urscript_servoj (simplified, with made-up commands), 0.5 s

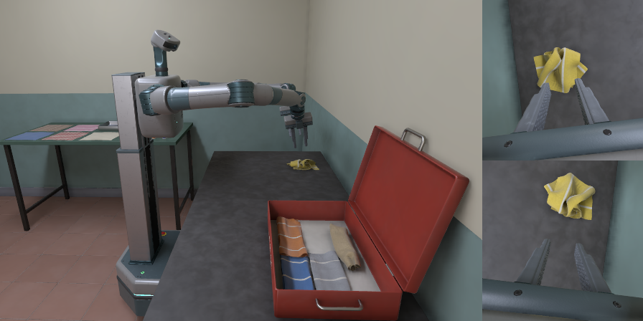R joints 99 25 -106 76 -72 59 -45, 755 -67 177, 16 34 -93, 99 1 17, 44. L joints 86 34 -83 79 -87 73 -48, 754 152 176, 16 -34 -93, -99 -1 -17, 44. Torso joints 682. Base. Camera 536 -1690 625, -5 95 -31, 100 5 -1
right: servoj([1.7265, 0.4309, -1.8476, 1.3324, -1.2647, 1.0274, -0.7873])
right: rq_move(168)
left: servoj([1.5021, 0.5897, -1.4412, 1.3732, -1.5142, 1.2812, -0.8333])
left: rq_move(167)
set_torso([0.682])
set_base([0.000, 0.000, 0.0000])

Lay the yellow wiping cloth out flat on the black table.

right: servoj([1.7260, 0.4327, -1.8472, 1.3330, -1.2646, 1.0264, -0.7887])
left: servoj([1.5028, 0.5878, -1.4419, 1.3721, -1.5146, 1.2823, -0.8323])
set_base([0.004, 0.065, 0.0016])
